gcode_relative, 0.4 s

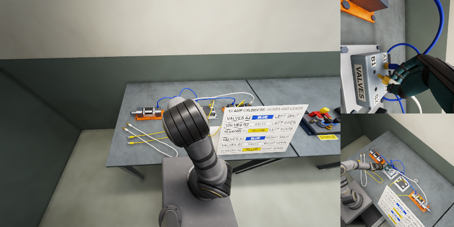R 494 37 940, 22 -53 -82, 93 37 1, 8, tips 13 28 104, 19 48 105, 4 48 105. Base. Camera 12 155 1544, 59 -3 -81, -6 -100 0

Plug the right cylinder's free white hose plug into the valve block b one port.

G91 G1 X-1.3 Y6.3 Z-4.2 A-4.3 B-1.9 C0.0 S0.0
